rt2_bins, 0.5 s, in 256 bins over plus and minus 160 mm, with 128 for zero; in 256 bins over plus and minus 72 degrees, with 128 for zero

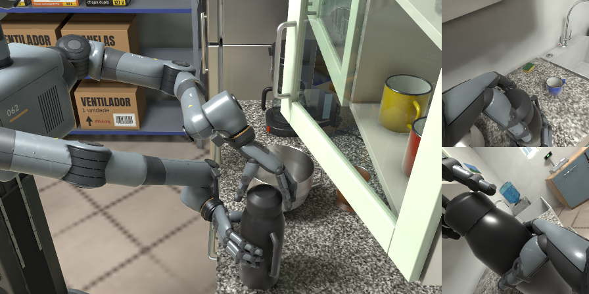R 702 39 139, 97 15 -17, 15 -99 1, 96, tips 17 -11 122, 29 109 121, 6 104 126, -18 106 121. L 703 31 264, 5 -29 -96, -98 -19 0, 96, tips 17 10 123, 29 -103 124, 6 -104 124, -18 -104 121. Camera 912 -745 963, -31 76 -57, 93 37 -1

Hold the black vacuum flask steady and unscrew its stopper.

0 128 128 128 128 128 128 28 128 128 128 128 128 127 128 128 128 128 128 128 127 129 128 128 128 49 0 128 128 128 128 128 128 128 128 128 128 128 128
